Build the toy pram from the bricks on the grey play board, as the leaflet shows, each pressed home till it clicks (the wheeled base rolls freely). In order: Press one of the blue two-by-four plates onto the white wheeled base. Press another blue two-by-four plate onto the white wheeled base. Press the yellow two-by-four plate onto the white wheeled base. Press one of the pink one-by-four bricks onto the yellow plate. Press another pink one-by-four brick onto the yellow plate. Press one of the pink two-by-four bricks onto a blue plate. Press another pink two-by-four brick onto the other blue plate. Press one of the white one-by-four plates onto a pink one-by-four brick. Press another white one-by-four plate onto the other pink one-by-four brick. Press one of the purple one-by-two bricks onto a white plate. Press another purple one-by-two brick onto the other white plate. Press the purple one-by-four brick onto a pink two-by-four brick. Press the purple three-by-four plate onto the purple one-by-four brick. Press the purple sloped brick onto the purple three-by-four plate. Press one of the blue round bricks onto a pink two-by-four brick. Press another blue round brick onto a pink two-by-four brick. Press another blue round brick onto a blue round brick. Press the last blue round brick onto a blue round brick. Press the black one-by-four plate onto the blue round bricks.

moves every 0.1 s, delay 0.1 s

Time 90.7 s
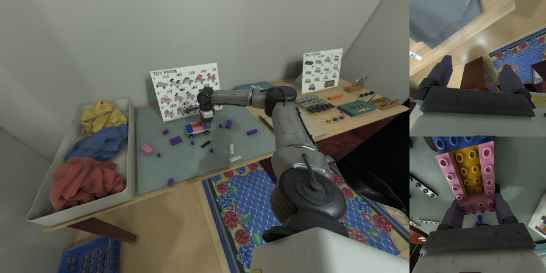C547 R500636406500600500470500595063e571575369 L409576150500600500537501593094e468533092 E431547

hold
hold
hold
hold
hold
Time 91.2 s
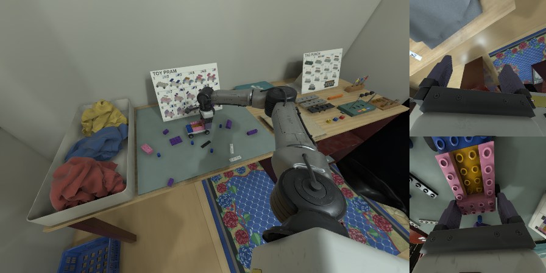C547 R500636406500600500470500595073e571575369 L409576150500600500537501593094e468533092 E431547

hold
hold
hold
R500492500
R500485500
R499482500
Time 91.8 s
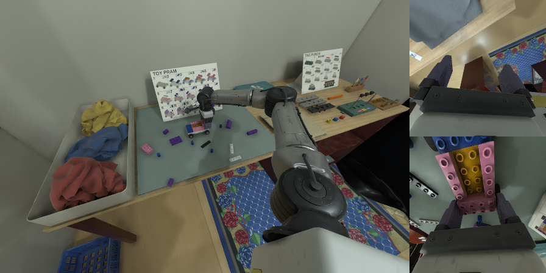C547 R500634406500600500470500595069e572574369 L409576149500600500537501593094e468533092 E431547

R497484499500499500507
R489490494500498500500
R477497488500495500500
R461500480500492500500
R449501474500490500500e462498507 Le500499500
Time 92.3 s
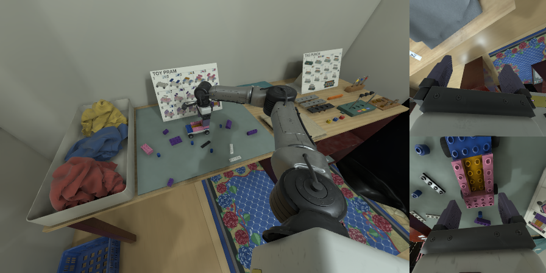C547 R493629403500600500465500594076e566574370 L409576150500600500537501593094e468533092 E431547

R443500470500489500500
R441499469500488500500
R441501469500488500500
R440500469500488500500
R440500468500488500500
